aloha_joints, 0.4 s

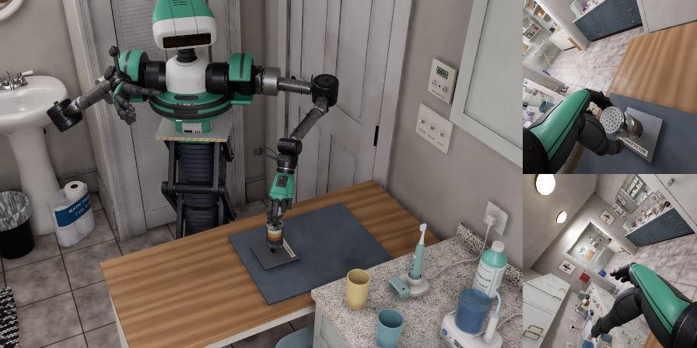R joints 76 41 -44 118 -144 57 -44, 526 -22 625, 43 90 0, 90 -43 -3, 96, tips 15 -12 123, 21 106 124, 4 106 125, -13 107 122, -28 104 102. L joints 82 84 -90 110 76 -48 20, 473 353 201, -4 -2 -100, -98 19 4, 66, tips 14 -6 124, 24 -88 125, 6 -87 125, -10 -40 66, -21 -39 59. Torso joints 356. Base. Camera 1957 417 1390, -82 -6 -57, -7 100 -1
[1.429, 1.467, -1.562, 1.922, 1.321, -0.834, 0.355, 0.69, 0.014, -0.006, 0.124, 0.024, -0.088, 0.125, 0.006, -0.087, 0.125, -0.010, -0.040, 0.066, -0.021, -0.039, 0.059, 1.322, 0.715, -0.769, 2.066, -2.510, 1.003, -0.775, 1.00, 0.015, -0.012, 0.123, 0.021, 0.106, 0.124, 0.004, 0.106, 0.125, -0.013, 0.107, 0.122, -0.028, 0.104, 0.102, 0.356, 0.000, 0.000, 0.000]

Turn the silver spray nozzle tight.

[1.494, 1.332, -1.625, 2.019, 0.874, -1.296, 1.404, 0.70, 0.014, -0.007, 0.124, 0.024, -0.087, 0.125, 0.006, -0.087, 0.125, -0.010, -0.040, 0.066, -0.021, -0.039, 0.059, 1.323, 0.714, -0.769, 2.064, -2.509, 1.003, -0.776, 1.00, 0.015, -0.012, 0.123, 0.021, 0.106, 0.124, 0.004, 0.106, 0.125, -0.013, 0.107, 0.122, -0.028, 0.104, 0.102, 0.356, 0.000, 0.000, 0.000]
